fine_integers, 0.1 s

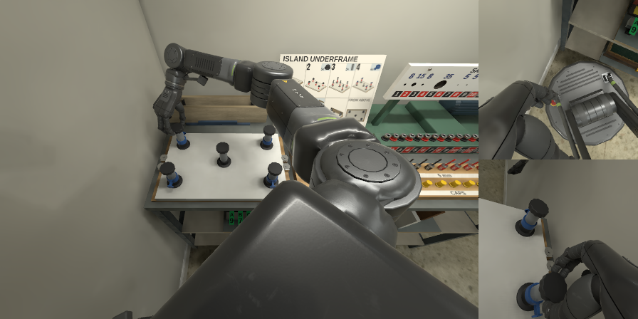R 539 -240 950, 0 0 -100, -19 98 0, 41, tips 15 18 124, 24 73 125, 6 73 126, -10 40 66, -22 39 59. L 101 145 789, -61 -35 -71, -75 -2 66, 96, tips 15 12 123, 21 -106 124, 4 -106 125, -13 -107 122, -28 -104 102. Base. Head -46 54. Camera 48 -53 1417, 40 -42 -81, -72 -69 1
53921,-24018,95010,2941,-31278,-66,4083,1474,1754,12439,2383,7325,12545,630,7349,12564,-1016,3985,6607,-2178,3946,5923,10132,14516,78912,18158,-15457,-3250,9600,1505,1201,12308,2108,-10566,12424,399,-10620,12530,-1253,-10690,12154,-2813,-10437,10222,0,0,0,-8032,9419

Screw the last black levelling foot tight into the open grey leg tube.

53925,-24032,94978,-1701,-31373,-68,2628,1521,2053,12389,2374,7226,12537,630,7110,12549,-1020,3977,6609,-2128,3926,5928,10123,14521,78912,18151,-15459,-3235,9600,1505,1201,12308,2108,-10566,12424,399,-10619,12530,-1253,-10690,12154,-2813,-10437,10222,-1,-4,1,-8007,9393
